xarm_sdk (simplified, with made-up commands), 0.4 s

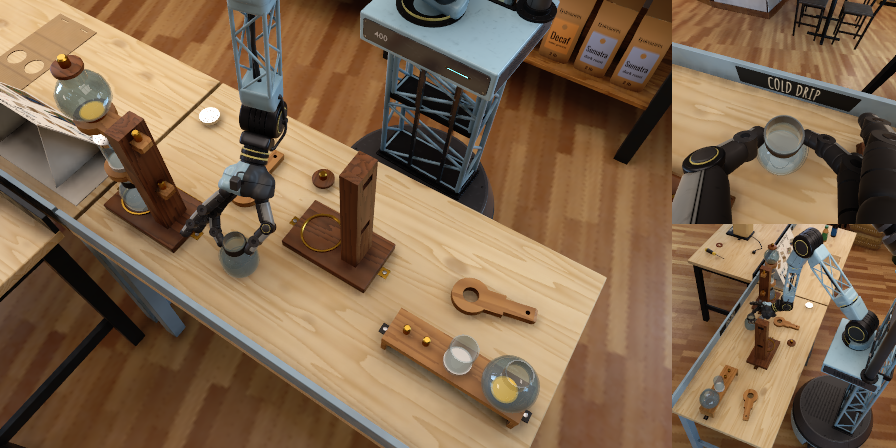R 723 -52 99, 73 24 -64, 33 -95 2, 43, tips 0 -35 176, 30 103 173, 0 31 177, -30 103 172. Camera 1036 487 1116, -40 -33 -86, -61 80 -2
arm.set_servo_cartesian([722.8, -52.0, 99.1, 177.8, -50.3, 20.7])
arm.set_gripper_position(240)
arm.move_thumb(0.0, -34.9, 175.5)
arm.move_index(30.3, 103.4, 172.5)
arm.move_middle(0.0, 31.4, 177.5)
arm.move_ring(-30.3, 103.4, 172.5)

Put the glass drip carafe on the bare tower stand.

arm.set_servo_cartesian([662.3, -16.7, 132.0, 177.6, -50.2, 34.9])
arm.set_gripper_position(157)
arm.move_thumb(0.0, -19.3, 171.6)
arm.move_index(30.3, 94.4, 176.2)
arm.move_middle(0.0, 8.9, 170.3)
arm.move_ring(-30.3, 94.4, 176.2)
